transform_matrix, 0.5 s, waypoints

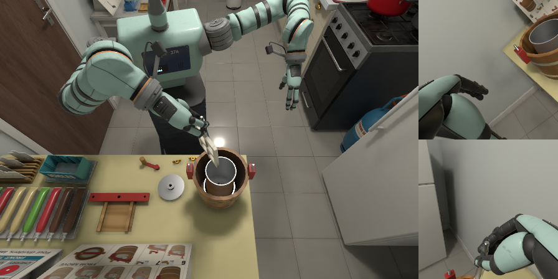R 590 41 1255, -17 61 -78, 96 28 1, 3, tips 12 32 105, 18 47 105, 3 48 106. L 438 371 1095, 1 0 -100, -99 17 -1, 81, tips 13 10 103, 18 -89 104, 3 -90 105. Base. Camera 856 -7 1608, -52 12 -84, 26 97 -2
right matrix: -0.227 0.960 -0.166 0.590 0.743 0.281 0.607 0.041 0.630 0.014 -0.777 1.255; gripper: 0.003; thumb: 0.012 0.032 0.105; index: 0.018 0.047 0.105; middle: 0.003 0.048 0.106
left matrix: -0.172 -0.985 0.006 0.438 -0.985 0.172 -0.003 0.371 0.002 -0.006 -1.000 1.095; gripper: 0.081; thumb: 0.013 0.010 0.103; index: 0.018 -0.089 0.104; middle: 0.003 -0.090 0.105
base: 0.000 0.000 0.000

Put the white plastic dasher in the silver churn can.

right matrix: -0.291 0.937 -0.194 0.591 0.728 0.348 0.590 0.094 0.620 0.030 -0.784 1.215; gripper: 0.000; thumb: 0.013 0.039 0.103; index: 0.018 0.044 0.104; middle: 0.004 0.043 0.104
left matrix: -0.173 -0.985 0.006 0.438 -0.985 0.173 -0.003 0.371 0.002 -0.007 -1.000 1.095
